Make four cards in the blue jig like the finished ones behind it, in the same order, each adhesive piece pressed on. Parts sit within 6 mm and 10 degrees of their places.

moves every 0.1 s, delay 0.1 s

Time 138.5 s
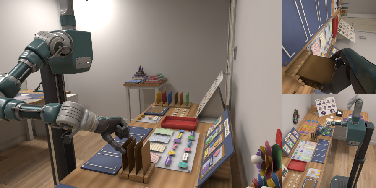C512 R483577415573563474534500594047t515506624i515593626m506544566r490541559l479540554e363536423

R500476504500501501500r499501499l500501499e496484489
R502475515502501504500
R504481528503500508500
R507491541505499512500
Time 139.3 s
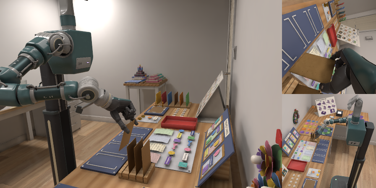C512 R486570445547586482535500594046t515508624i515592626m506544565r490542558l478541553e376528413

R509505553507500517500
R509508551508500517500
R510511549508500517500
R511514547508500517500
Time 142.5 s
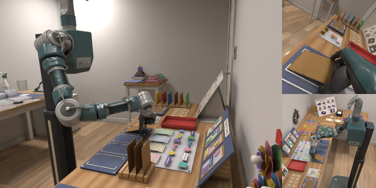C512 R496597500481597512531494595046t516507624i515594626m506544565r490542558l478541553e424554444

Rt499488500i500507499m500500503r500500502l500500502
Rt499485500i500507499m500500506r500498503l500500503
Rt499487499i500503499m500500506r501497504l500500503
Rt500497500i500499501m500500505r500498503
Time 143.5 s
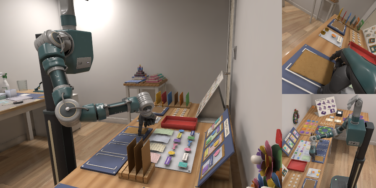C512 R495598500481597513531494595060t515496624i515597625m506544574r490540565l478540559e423555444

R495492485494500502500
R494493478491501503500
R493497476491501504500
R495502484493500503500
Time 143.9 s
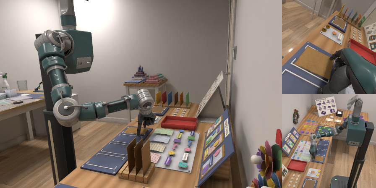C512 R493596492478598503532504595059t515496624i515597625m506544574r490540566l479540559e423552439

R498507494
R499506499499500501500
hold
R498502501499501500500
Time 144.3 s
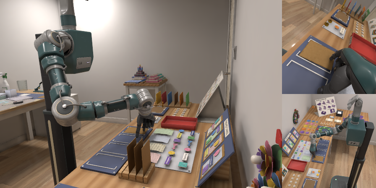C512 R493597489477597499532508594060t515496624i515598625m506544574r490540566l479540559e423551438

R497502500499503500500
R496502500498503501500
R496502500498503501500
R496502500499503501500i499497501
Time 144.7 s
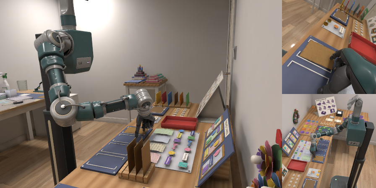C512 R492597488476597499535509593061t515496624i515600625m506544574r490540566l479540559e421551438

R496502499499503501500
Ri500495502
hold
R498502501i500494501
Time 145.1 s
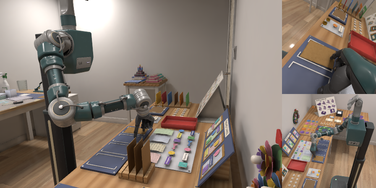C512 R491597488476597500538509592061t515496624i515600625m506544574r490540566l479540559e420552437

Ri500494501
R498501501i500494501
R501498502499497500500
R503495504500494500500
R503499504500495500500i500499500
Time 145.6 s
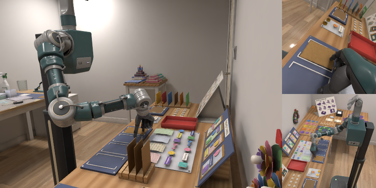C512 R492596488476597499534509594058t515496624i515594626m506544574r490540566l479540559e422551438

R502505503500497500500i500503499
R500506502i500504499
Ri500505499
R497503501499502501500i500504499
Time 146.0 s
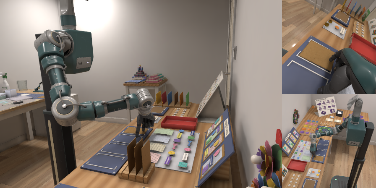C512 R493597489477597499532508594059t515496624i515596626m506544574r490540566l479540559e423551438

R496502500498504501500i500501500
R495502499498504501500
R495502498498504501500
R496502499498504501500
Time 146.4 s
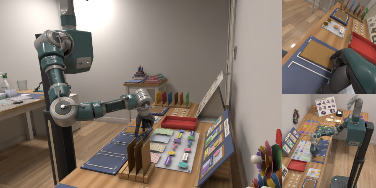C512 R491597488476597500536509593061t515496624i515601625m506544574r490540566l479540559e421552437

R496502499498504501500i500496501
Ri500495501
R497502499499501500500i500494501
R498502500
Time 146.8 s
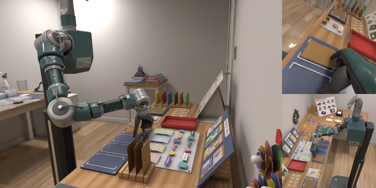C512 R491597488476597500540510591061t515496624i515601625m506544574r490540566l479540559e419552437

Ri500494501
Ri500494501
hold
R500499500499498501500i500494501
R501496501499496501500
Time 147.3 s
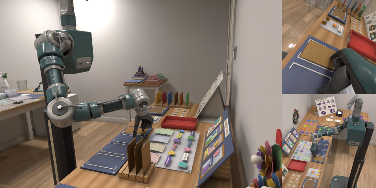C512 R491597488476597499538510592058t515496624i515594626m506544574r490540566l479540559e420552437

R503495503500495500500i500501500
R504498504501494499500i500503500
R503503503i500503500
R501506502500498500500
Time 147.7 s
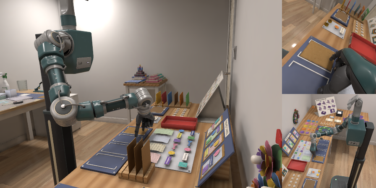C512 R492596489477597499532509594059t515496624i515597626m506544574r490540566l479540559e423551438

R499505501
hold
R498502500499501500500
R497502498499502500500
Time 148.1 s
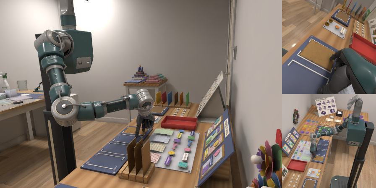C512 R492597488477597499533509594060t515496624i515598626m506544574r490540566l479540559e423551438

R496502497499503501500
R496501497499503501500i500499500
Ri500498500
R499501500499501500500
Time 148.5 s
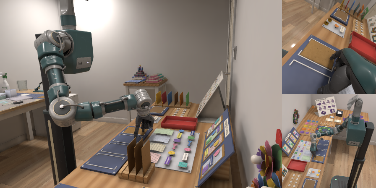C512 R491597487476597500535509593060t515496624i515599625m506544574r490540566l479540559e421551437

Ri500497500
hold
Rt500498500i500499501
R499498501i500502501
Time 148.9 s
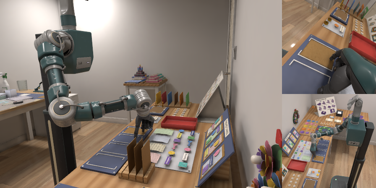C512 R491598487476597499536509593060t515495624i515597625m506544574r490540566l479540559e421551437

R499494501t500498500i500503500
R499482499499500499500
R497471495499500498500
R492471483497499492500
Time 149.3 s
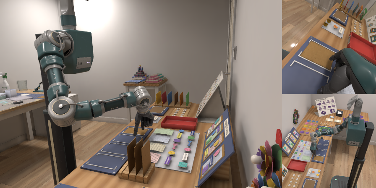C512 R491589485479598498536509593061t515493624i515596627m506544574r490540566l479540559e420550435

R486478470496499485500
R483483462496499482500
R482484461495498481500
R483485462495498481500
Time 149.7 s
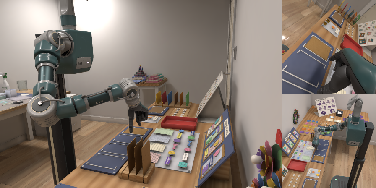C512 R486582470503600493536505593061t515493624i515596627m506544574r490540566l479540559e404544423

R484486463495498482500
R486488461495499482500e453477485
R488490460494499482500
R489493459493499482500
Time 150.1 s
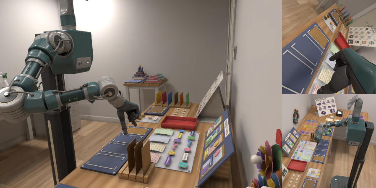C512 R482577453530594488535501594061t515493624i515596627m506544574r490540566l479540559e384533415

R491495459493499482500
R493497458493500482500
R494499457492500482500
R494500457492500482500e472496510
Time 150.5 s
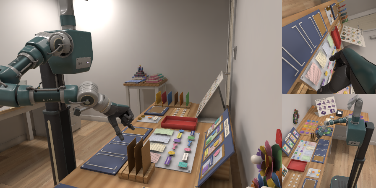C512 R480575431558579480534500594061t515493624i515596627m506544574r490540566l479540559e369523412

R494500458492500482500
R495500465493500485500
R496500473494500488500
R498499485496500493500
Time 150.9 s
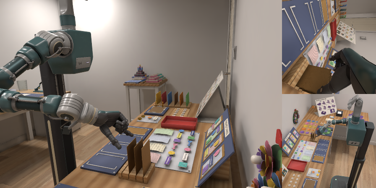C512 R480575418572565475534499594061t515493624i515596627m506544574r490540566l479540559e360529419

hold
hold
hold
hold
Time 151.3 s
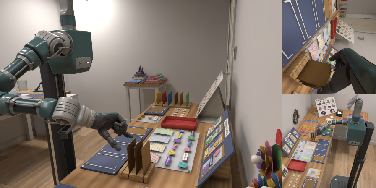C512 R480574416573563474534500594061t515493624i515596627m506544574r490540566l479540559e360530420

hold
R508503498
R517506494
R521507493
R519506494
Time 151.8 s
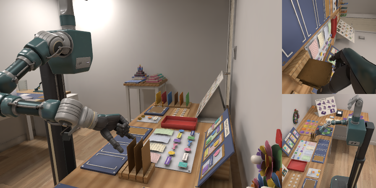C512 R485576415573563474534500594061t515493624i515596627m506544574r490540566l479540559e366533419

R511503497
R502501500t500503500i500504499
R498501501t500509500i500506498
R499501501t500512500
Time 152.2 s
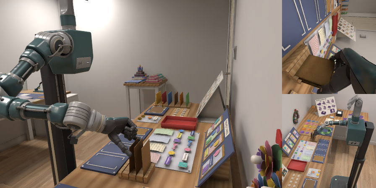C512 R489578413573563474534500594060t515496624i515597626m506544574r490540566l479540559e369534419

Rt500511500
Rt500501500i500501500
Rt501502501i500495501m500500498r500500498l500500499
Rm500500497r500500497l500500497
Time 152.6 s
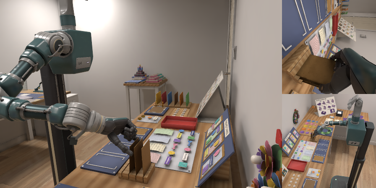C512 R489578413573563474534500594052t515504625i515597626m506544574r490540566l479540559e369534420

Rt500505501m500500497r500500497
Rt500505500m500500497r500500497l501500498
Rm500500497r500500497l501501498
Rm500500497r500500497l500501498
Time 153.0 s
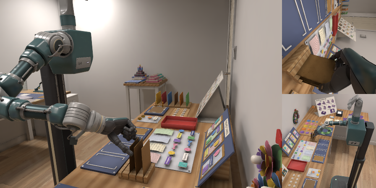C512 R489578413573563474534500594049t515505625i515596626m506544568r490540561l479541555e369534420

Ri500496501m500500497l500500498
Rm500500497r500501498l500500498
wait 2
R500498502t499504500r500501499
R500495502
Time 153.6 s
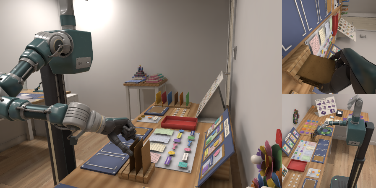C512 R489578413573563474534500594050t515505625i515596627m506544566r490541558l479540553e369534420

R500485501e498490493
R499476503500500501500
R498475511501500504500
R497481522503500508500
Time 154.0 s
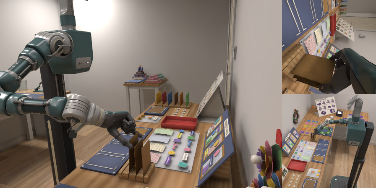C512 R488570415572565474534500594050t514505625i515596627m506544566r490542558l479540553e368528415

R497490532505500513500
R496498539507500516500
R496502541507500516500
R495503542507500517500
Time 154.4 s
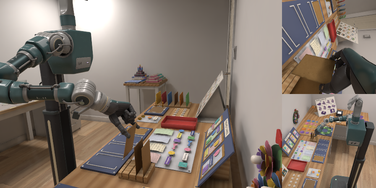C512 R485569430556581479534501594050t514505625i515596627m506544566r490542558l479540553e373520409

R496504541507500517500
R498505540508500517500
R500508538508500517500t501504500
R502510536507500517500
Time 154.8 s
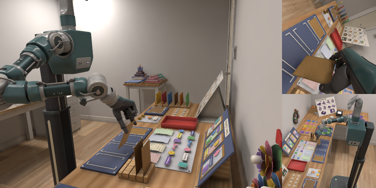C512 R483572447533594487534501594049t514505625i515596627m506544566r490542558l479540553e383526410

R504513535507500517500
R505515534507500516500
R506516532507500516500t500502500i500498499
R506517532507500517500t500502500i500498499
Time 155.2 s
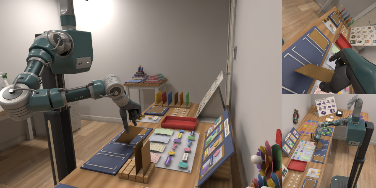C512 R484579461508600496534501594043t515509625i515591627m506544566r490542558l479540553e398536416

R505514526506500514500i500505498m500500509r500499508l500499507
R502506514i500500499
Ri500493499
Ri500490500
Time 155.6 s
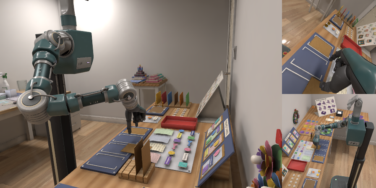C512 R484582468495600501533501594041t515510625i516590626m506544574r490541566l478539560e405540419

Rt500504499i500498500m500500499r500500499l501500499
Rt500498500i499500500m500500499r500499500l501500500
Rt501500500m500500501
Rt521510501i501510499m500500510r500499503
Rt546534491i505532491m498516538r499502523l500498508
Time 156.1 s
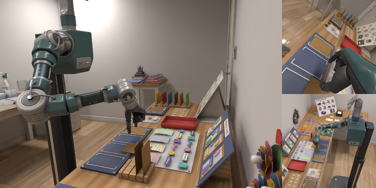C512 R484582468495600501533501594039t517511625i515586626m506544575r490540566l479539560e404540419

Rt551556474i507546480m497564549r495535551l495511533
Rt528568458i509540477m498598522r493588539l484548542
Rt497560458i507524482m501588486r494596507l480581515
Rt484537474i505511490r497562483l484565493
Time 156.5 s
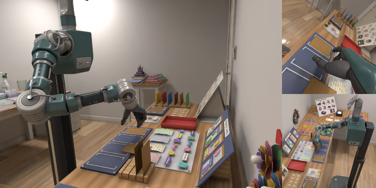C512 R484582468495600501533501594036t571587585i525639602m504637616r483620617l463587605e404540419

Rt495512490i502504496m501510492l494525489
Rt497499502i501496504m500484512r500504496l500505496
Rt494490512i502484514m500434521r502467516l502488508
Rt484485517i502478517m501400487r506415506l510450510
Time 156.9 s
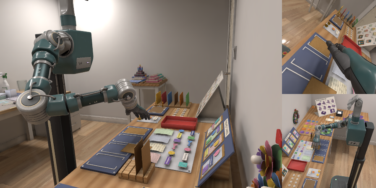C512 R484582468496600501533501594024t562599578i527639602m505637616r483638605l459615592e404540419

Rt476482514i502476516m501417445r507404462l518424482
Rt479490506m502461445r504441438l515442457
Rt488493503i500491504l511477458
Rt496497501i499496502m500500493
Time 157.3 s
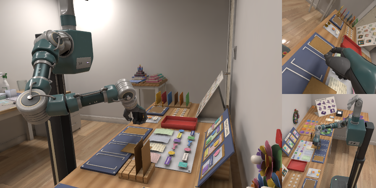C512 R484582468496600501533501594000t534581594i529612621m506539569r490537562l478537563e404540419

Rt499497500m500501495l501500495
R499502498l500500498
R497508488502500498500i500499500l501500498
R494515476505501497500
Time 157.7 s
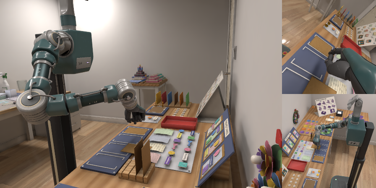C512 R484583467496600501533500594000t533578594i528610622m506540565r490537559l478536557e403540419

R492522465507501496500t499500500l501500498
R492526459508501495500
R492526458508502494500
R492524463507502495500l500501499
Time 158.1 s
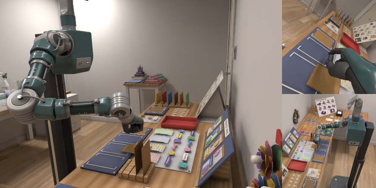C512 R482593451502599513535487593000t532578594i528610621m506540564r490537559l479536555e395539418

R494519475505501497500
R497514487502500498500
R499511496
R499509500
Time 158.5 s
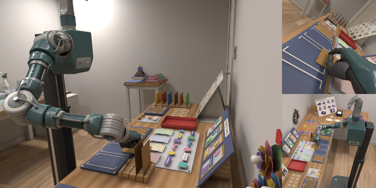C512 R481601441507598520535479591000t532578594i528610621m506540564r490537559l478537555e395541420

R499505501500500500500
hold
hold
hold
